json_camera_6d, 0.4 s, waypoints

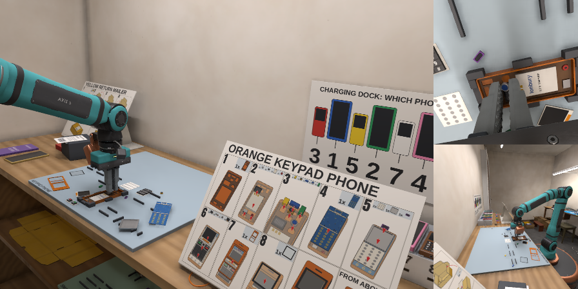R -326 132 1094, -5 96 28, -65 18 -74, 9. Base. Camera 496, 5 -96 -28
{"arm": {"position": [-0.326, 0.132, 1.094], "rotation": [0.758, 0.220, -0.614, -0.650, 0.181, -0.738], "gripper": 0.009}, "base": [0.000, 0.000, 0.000]}

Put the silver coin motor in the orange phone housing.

{"arm": {"position": [-0.328, 0.136, 1.095], "rotation": [0.758, 0.220, -0.613, -0.650, 0.181, -0.738], "gripper": 0.009}, "base": [0.000, 0.000, 0.000]}
